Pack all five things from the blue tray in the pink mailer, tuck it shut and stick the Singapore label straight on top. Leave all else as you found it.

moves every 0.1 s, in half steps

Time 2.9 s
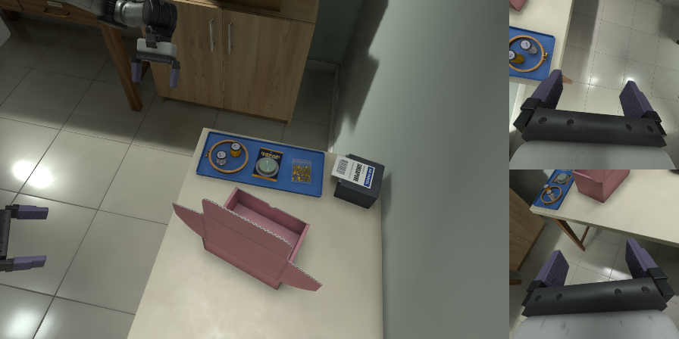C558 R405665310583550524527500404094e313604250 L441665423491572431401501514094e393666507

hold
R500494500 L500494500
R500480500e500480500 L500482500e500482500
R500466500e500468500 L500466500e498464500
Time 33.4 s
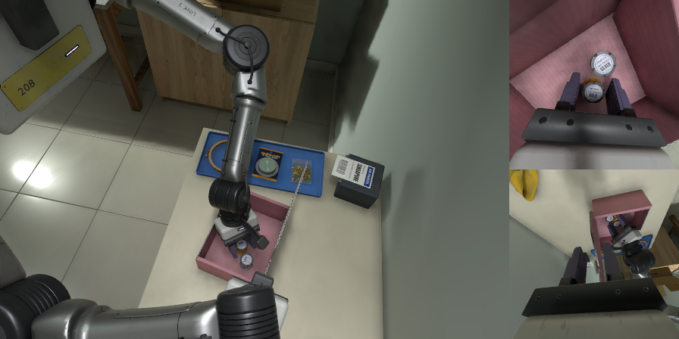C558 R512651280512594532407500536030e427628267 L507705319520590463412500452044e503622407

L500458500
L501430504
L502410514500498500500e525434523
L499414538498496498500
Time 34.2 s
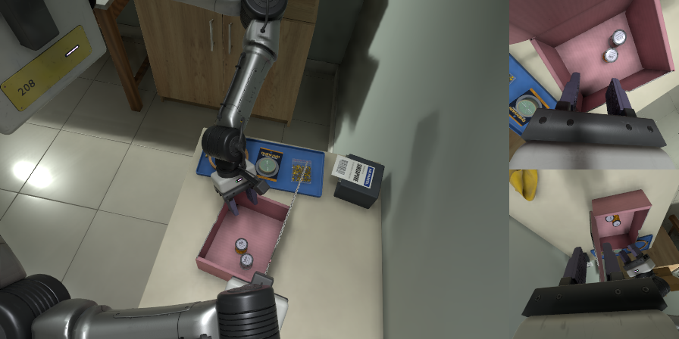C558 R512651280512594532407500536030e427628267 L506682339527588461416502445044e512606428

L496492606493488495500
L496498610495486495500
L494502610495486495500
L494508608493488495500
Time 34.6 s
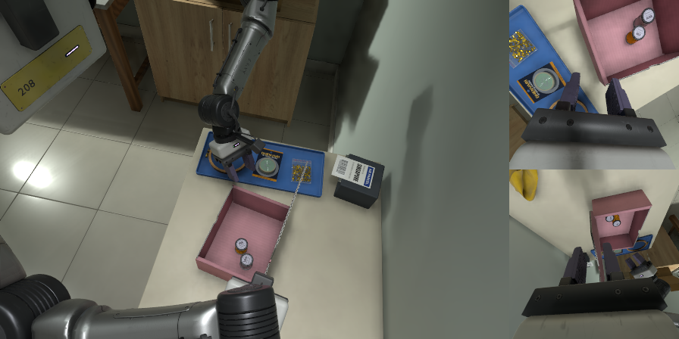C558 R512651280512594532407500536030e427628267 L505681364535584459423502437044e512607451

L494514606493488495500
L494518606493488493500
L494522604493488493500
L494524604493488495500
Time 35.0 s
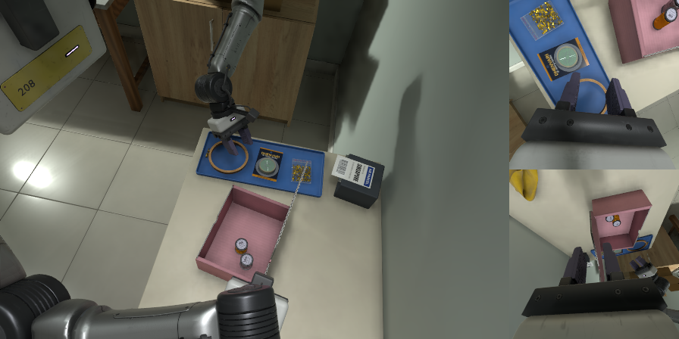C558 R512651280512594532407500536030e427628267 L504685387543580458429501430044e505611474

L494524604493488495500
L496520592493490495500
L496516574495492495500
L498510544496496497500
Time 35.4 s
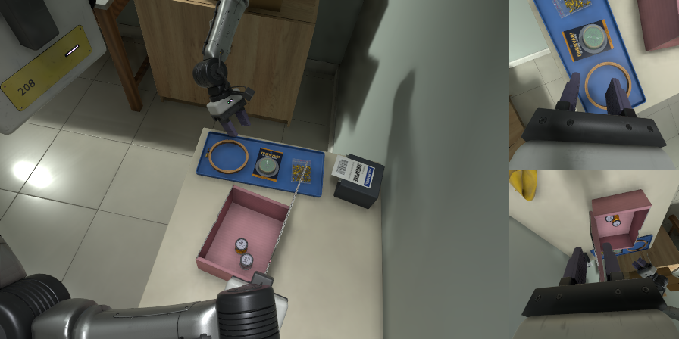C558 R512651280512594532407500536030e427628267 L502689405548577458434500425044e495613493

L500506518
hold
hold
hold
hold
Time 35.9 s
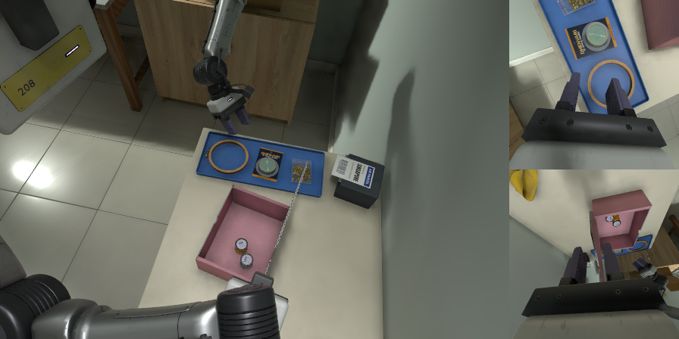C558 R512651280512594532407500536030e427628267 L502689406548577457434500425044e493613495

L507518493500498500480
L514538488
L516550484500500500500
L516554486
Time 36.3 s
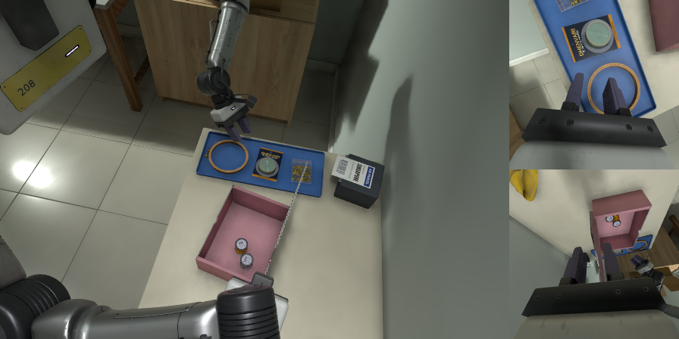C558 R512651280512594532407500536030e427628267 L505697403548577458434500425030e495617492

L509550493e509522475
L504544499
L502536498
L500532500
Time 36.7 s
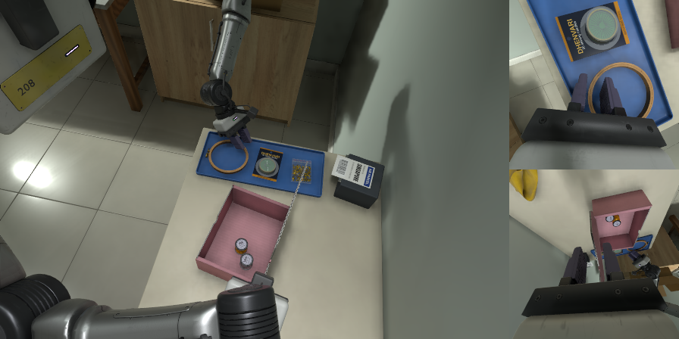C558 R512651280512594532407500536030e427628267 L506706403548577458434500425024e496621487

L498518500
hold
hold
L502500500500500500476
hold
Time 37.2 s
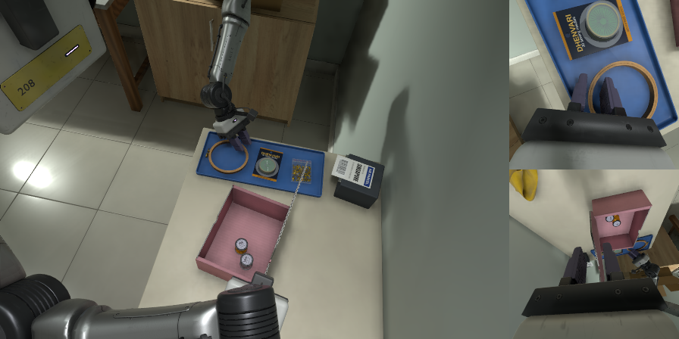C558 R512651280512594532407500536030e427628267 L506708403548577458434500425024e496623486

L500500500
hold
hold
hold
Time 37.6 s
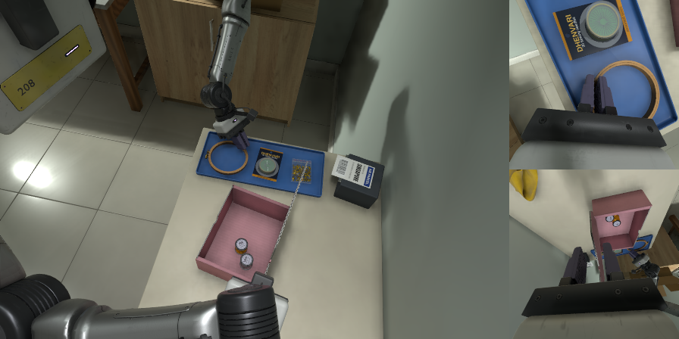C558 R512651280512594532407500536030e427628267 L506708403548577457434500425006e496623486

hold
hold
L500472500
L500442498
L506418483500498500500
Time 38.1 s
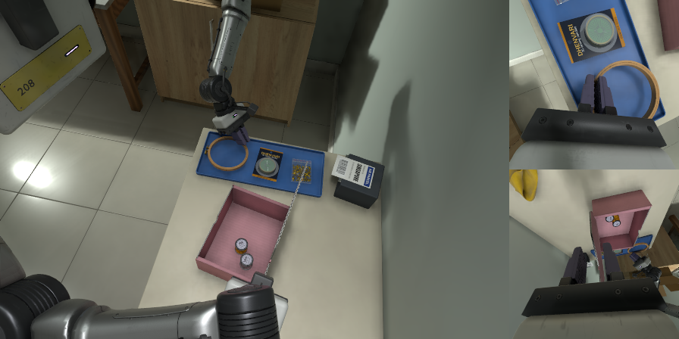C558 R512651280512594532407500536030e427628267 L506700402548577458434500425006e496620488

L511410463
L518416440500496500500
L522426422500494500500
L522440408500492500500e545480415
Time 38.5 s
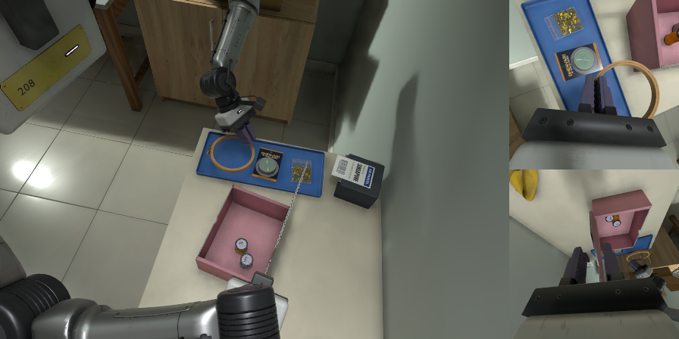C558 R512651280512594532407500536030e427628267 L510683389550577459437500422006e502613482

L521452404500492500500e545480405
L518470397500494500500e538492396
L516484395500494500500
L514496393500494500500
